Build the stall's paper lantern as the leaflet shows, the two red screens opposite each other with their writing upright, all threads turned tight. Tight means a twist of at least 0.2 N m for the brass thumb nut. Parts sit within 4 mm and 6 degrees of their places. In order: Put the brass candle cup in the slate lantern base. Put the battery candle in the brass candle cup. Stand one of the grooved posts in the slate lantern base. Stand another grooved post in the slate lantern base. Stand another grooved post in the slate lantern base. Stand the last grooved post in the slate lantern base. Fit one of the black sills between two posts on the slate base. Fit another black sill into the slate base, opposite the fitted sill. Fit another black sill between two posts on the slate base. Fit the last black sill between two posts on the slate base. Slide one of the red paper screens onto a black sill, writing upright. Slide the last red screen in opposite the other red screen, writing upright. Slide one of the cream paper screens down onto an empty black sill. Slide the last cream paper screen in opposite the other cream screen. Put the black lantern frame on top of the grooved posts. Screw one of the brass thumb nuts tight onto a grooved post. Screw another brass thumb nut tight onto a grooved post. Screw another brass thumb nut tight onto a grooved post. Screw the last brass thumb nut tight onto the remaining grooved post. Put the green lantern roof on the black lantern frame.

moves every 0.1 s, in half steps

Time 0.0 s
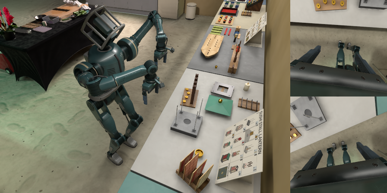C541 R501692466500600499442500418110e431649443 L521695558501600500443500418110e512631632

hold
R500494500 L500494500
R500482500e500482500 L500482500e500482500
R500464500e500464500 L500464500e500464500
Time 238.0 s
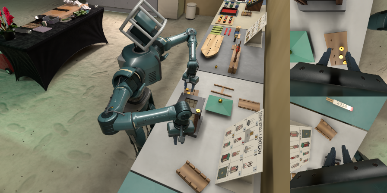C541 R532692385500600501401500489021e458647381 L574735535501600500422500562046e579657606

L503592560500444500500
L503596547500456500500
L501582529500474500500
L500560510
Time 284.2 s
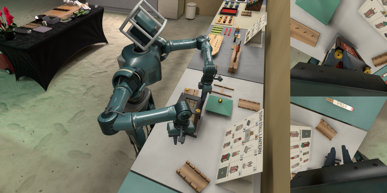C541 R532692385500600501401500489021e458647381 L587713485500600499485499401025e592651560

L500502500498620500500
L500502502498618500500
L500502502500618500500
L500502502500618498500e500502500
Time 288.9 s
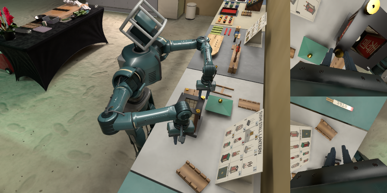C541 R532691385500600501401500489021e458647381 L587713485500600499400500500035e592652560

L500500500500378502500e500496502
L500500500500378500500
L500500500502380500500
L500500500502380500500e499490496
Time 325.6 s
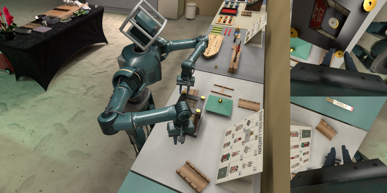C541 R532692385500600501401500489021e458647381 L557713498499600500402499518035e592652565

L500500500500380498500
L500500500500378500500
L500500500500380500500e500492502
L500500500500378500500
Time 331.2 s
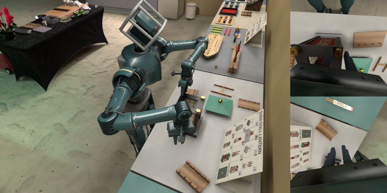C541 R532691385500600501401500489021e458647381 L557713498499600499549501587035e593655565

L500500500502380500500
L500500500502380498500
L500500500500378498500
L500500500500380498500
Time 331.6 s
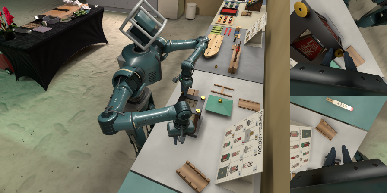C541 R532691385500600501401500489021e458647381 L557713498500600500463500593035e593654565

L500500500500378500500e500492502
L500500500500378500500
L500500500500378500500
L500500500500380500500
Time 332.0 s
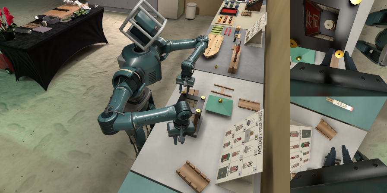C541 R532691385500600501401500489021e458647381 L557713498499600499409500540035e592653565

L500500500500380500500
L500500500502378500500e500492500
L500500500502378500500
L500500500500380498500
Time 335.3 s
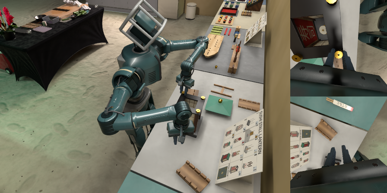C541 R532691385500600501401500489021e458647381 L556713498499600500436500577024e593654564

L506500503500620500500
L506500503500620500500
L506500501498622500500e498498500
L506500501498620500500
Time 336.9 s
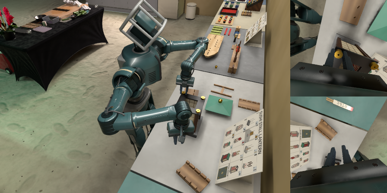C541 R532691385500600501401500489021e458647381 L557713499499600500596501472024e593656565

hold
hold
hold
L500500500500492500500
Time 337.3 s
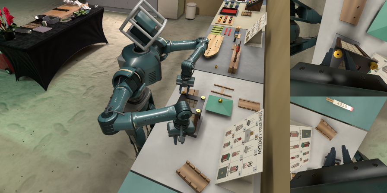C541 R532691385500600501401500489021e458647381 L557713498499600500596501474035e593656565

L500502500500450500500e498492498
L500502500500406500500
L500500500500384500500
L500500500500380500500
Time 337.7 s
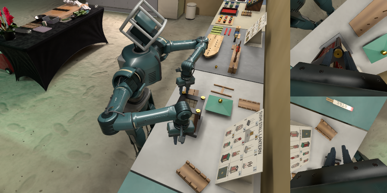C541 R532691385500600501401500489021e458647381 L557713498499600499596501529035e593655565

L500500500500380498500
L500500500502380498500e500492498
L500500500502378500500
L500500500500378500500
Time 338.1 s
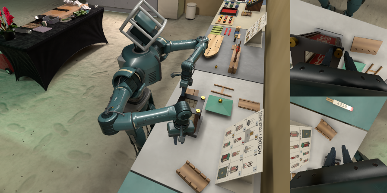C541 R532691385500600501401500489021e458647381 L557713498499600500528501596035e593654565

L500500500500380498500
L500500500500380498500
L500500500500378500500
L500500500500378500500e498492498
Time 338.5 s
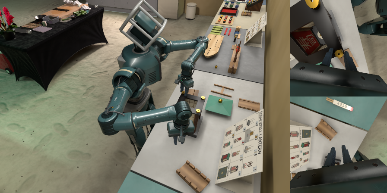C541 R532691385500600501401500489021e458647381 L557713498499600499443500582035e593654565

L500500500502380500500
L500500500502380500500
L500500500500380500500
L500500500500378498500
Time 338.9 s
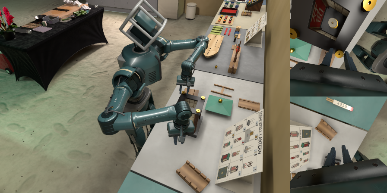C541 R532691385500600501401500489021e458647381 L557713498499600499400499508035e593653565

L500500500500378498500e500490500
L498500500502380500500
L500500500500378500500
L500500500500378500500
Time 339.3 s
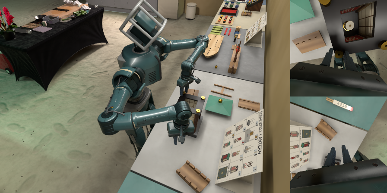C541 R532691385500600501401500489021e458647381 L557713498499600499431499428035e592652565

L500500500500378500500
L500500500500378500500e500494502
L500500500502378498500
L500500500502380498500
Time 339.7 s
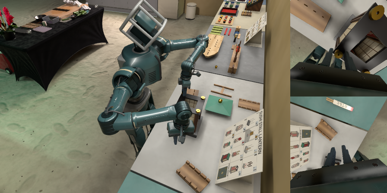C541 R532691385500600501401500489021e458647381 L557713498499600500512500401035e592651565

L500500500500380500500
L500500500500388500465
L500500500500428500500e500492502
L500500500500472500500
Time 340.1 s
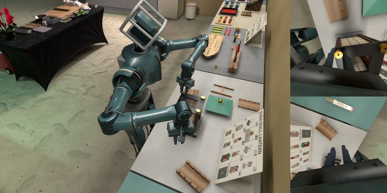C541 R532691385500600501401500489021e458647381 L557714499499600500569501428025e592651565

hold
L500500498500508500500
L500500498500550500500
L500500498498594500500
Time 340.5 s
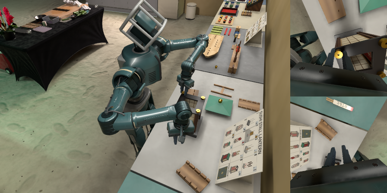C541 R532691385500600501401500489021e458647381 L557714498499600500551500414024e592651564

L500500500498618500500
L500500500500620502500e500500500
L500500500500622502500
L500500500500622502500
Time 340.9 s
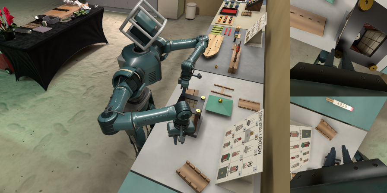C541 R532691385500600501401500489021e458647381 L557714498499600500466500406024e592652564

L500500502500620502500
L500500502500622502500e501500504
L502500502500622502500
L502500502500620502500
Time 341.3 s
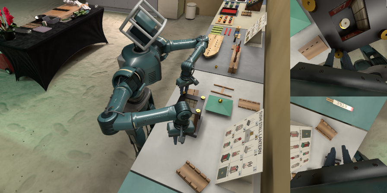C541 R532691385500600501401500489021e458647381 L557714498499600500410499456024e592652564

L502500502500622502500
L502500502500620502500e500500502
L503500505500620502500
L504500503500622502500
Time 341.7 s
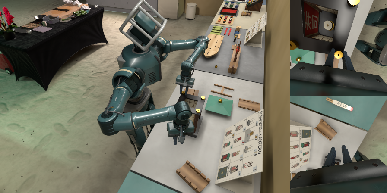C541 R532692385500600501401500489021e458647381 L556714498499600500414499552024e592653564

L504500503500622500500e501498504
L506500503500620500500
L506500503500622500500
L506500503500622500500
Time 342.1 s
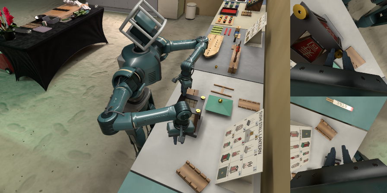C541 R532691385500600501401500489021e458647381 L556714498499600500486500599024e593654564

L506500501500620500500e501498504
L506500501500620500500
L506500501498620500500
L506500499498622502500
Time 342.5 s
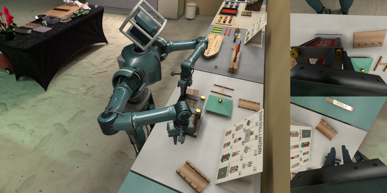C541 R532691385500600501401500489021e458647381 L556714499499600500568501573024e593655564

L506500499500620502500e500498502
L504500499498620500500
L504500499498620500500
L504500499498612502500
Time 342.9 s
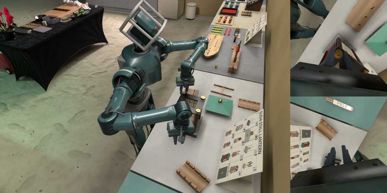C541 R532691385500600501401500489021e458647381 L557714499499600500600501495024e593655564

L502500498498572502500
L502498498500528502500
hold
hold
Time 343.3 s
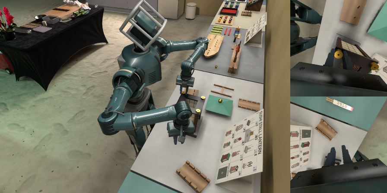C541 R532691385500600501401500489021e458647381 L557714499499600500596501473024e593656565

L502498498500498500511
hold
hold
hold
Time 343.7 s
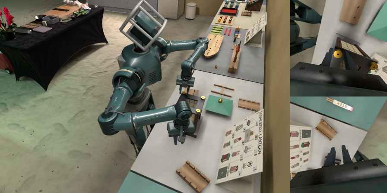C541 R532691385500600501401500489021e458647381 L557713498499600500596501473035e593656565

L500500500500492500500e500494500
L500502500500450500500e501492504
L500502500500406500500
L500500500500384500500
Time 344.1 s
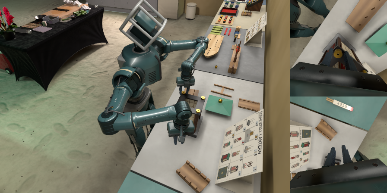C541 R532691385500600501401500489021e458647381 L557714498499600500598501518035e593655565

L500500500500380498500
L500500500500378498500
L500500500500380500500e500496502
L500500500500378500500
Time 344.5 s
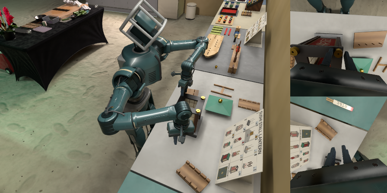C541 R532691385500600501401500489021e458647381 L557714498499600499558501582035e593655565

L500500500502378500500
L500500500502378500500
L500500500500380498500e500490500
L500500500500380498500
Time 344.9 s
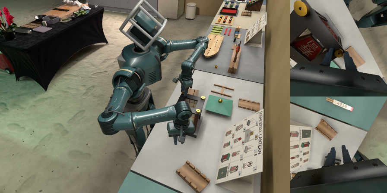C541 R532691385500600501401500489021e458647381 L557714498500600499462501593035e593654565

L498500500502380500500
L500500500502380500500
L500500500500378498500
L500500500500380498500
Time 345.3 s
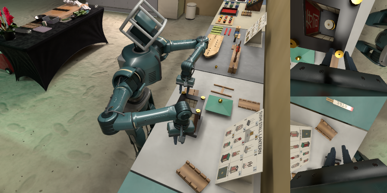C541 R532691385500600501401500489021e458647381 L557714498500600500404500529035e593654565

L500500500500380500500e500492502
L500500500500378500500
L500500500500378500500
L500500500500380500500
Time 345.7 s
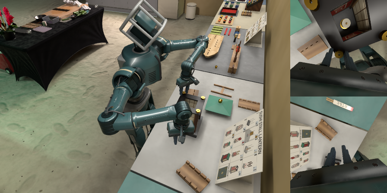C541 R532691385500600501401500489021e458647381 L557714498499600499417499445035e592653565

L500500500500380500500
L500500500502380500500e500494500
L500500500502380500500
L500500500500378498500
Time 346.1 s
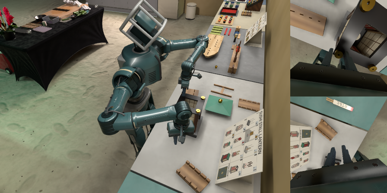C541 R532691385500600501401500489021e458647381 L557714498499600500490500400035e592652565

L500500500500378498500
L500500500500380498500e500492500
L500500500500388500465
L500500500500428500500
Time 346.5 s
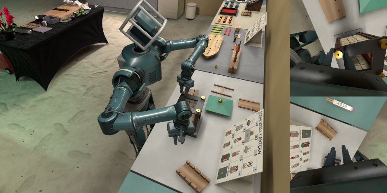C541 R532691385500600501401500489021e458647381 L557714498499600499566500425027e592651565

hold
L500500498500496500500
L500500498500508500500
L500500498500546500500
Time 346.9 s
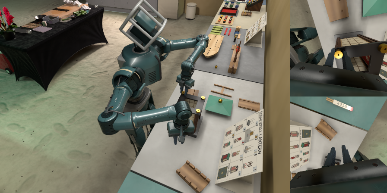C541 R532691385500600501401500489021e458647381 L557714499499600500566500425024e592651565

L500500498500588500500
L500500498500610502500e500498500
L500500500500614502500
L500500500500612502500
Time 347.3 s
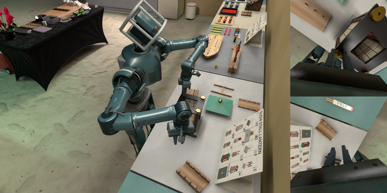C541 R532691385500600501401500489021e458647381 L557714498499600500494500400024e592652564

L500500500500612502500
L500500502500614502500e500504500
L500500502498612502500
L500500502498614502500
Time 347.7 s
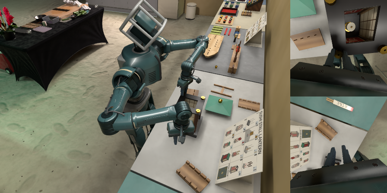C541 R532691385500600501401500489021e458647381 L557714498499600499423499437024e592653564

L502500502500614500500e500502500
L501500504500614500500
L501500504500612500500
L503500505500612500500e498498500
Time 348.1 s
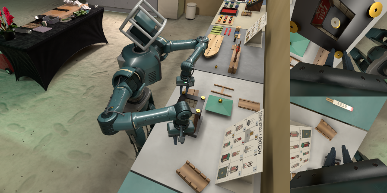C541 R532692385500600501401500489021e458647381 L557714498499600499401499515024e593654564

L503500505500612500500
L503500505500614500500
L504500503500614500500
L506500503500612500500e500500502
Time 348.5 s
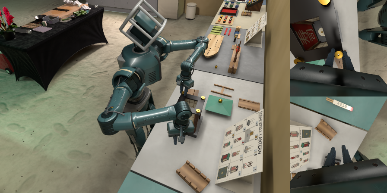C541 R532691385500600501401500489021e458647381 L556714498499600499443500582024e593654564

L506500503500612500500
L506500503500616500500
L502500500500616500500e500498500
L500500500500614500500
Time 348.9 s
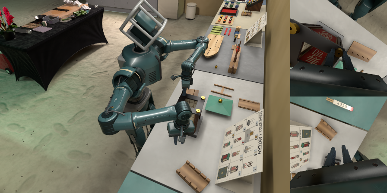C541 R532692385500600501401500489021e458647381 L557714498499600499521501598025e593654565

L498500502500616500500
L500500502500618500500
L500500502500608500500e500496500
L502500502500570500500
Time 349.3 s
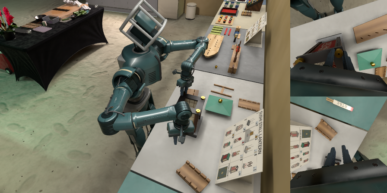C541 R532691385500600501401500489021e458647381 L557714498499600499584501555025e593655565

hold
hold
L502500502502500500500
hold
